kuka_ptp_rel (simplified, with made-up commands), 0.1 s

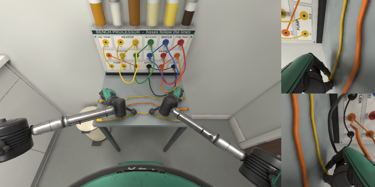R joints 20 28 -51 96 -30 -81 35, 484 -223 13, 15 -70 -70, 99 11 10, 0, tips 12 38 124, 16 59 127, 6 44 68, -10 40 60, -21 40 54. L joints 42 34 -80 96 -13 -94 55, 467 211 12, 9 71 -70, -99 3 -10, 0, tips 12 -37 124, 16 -59 126, 7 -44 68, -10 -40 61, -21 -40 55. Torso joints 311. Base. Head 0 50. Camera 101 0 578, 60 0 -80, 0 -100 0

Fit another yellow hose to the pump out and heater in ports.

R: PTP_REL {A1 0.04, A2 0.02, A3 0.05, A4 0.08, A5 0.06, A6 -0.04, A7 -0.10}
R: SET_index({index_x 0.1, index_y 0.4, index_z 1.0})
R: SET_middle({middle_x 0.0, middle_y 0.1, middle_z -1.8})
R: SET_ring({ring_x 0.1, ring_y 0.9, ring_z -1.3})
R: SET_little({little_x -0.3, little_y 0.8, little_z -1.0})
L: SET_thumb({thumb_x -0.1, thumb_y 1.0, thumb_z 0.3})
L: SET_index({index_x 0.2, index_y -1.2, index_z 0.4})
L: SET_middle({middle_x 0.0, middle_y -0.1, middle_z -1.8})
L: SET_ring({ring_x 0.1, ring_y 0.0, ring_z -1.3})
L: SET_little({little_x 0.0, little_y -0.5, little_z -1.2})
